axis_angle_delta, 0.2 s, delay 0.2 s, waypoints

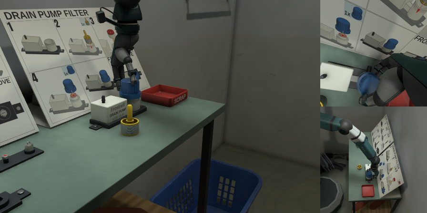R 602 -3 895, -58 13 -80, 78 -17 -60, 60, tips 15 9 124, 21 83 125, 4 84 125. Base. Camera -41 487 1122, 68 -65 -33, -68 -73 2

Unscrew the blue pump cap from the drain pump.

position: -0.3 0.5 0.0; rotation: 0.00 0.01 1.00 48.9; gripper: 4.4; thumb: 0.2 3.3 -0.6; index: 0.0 -2.1 -0.3; middle: 0.1 -1.1 -0.2
base: 0.0 0.0 0.0
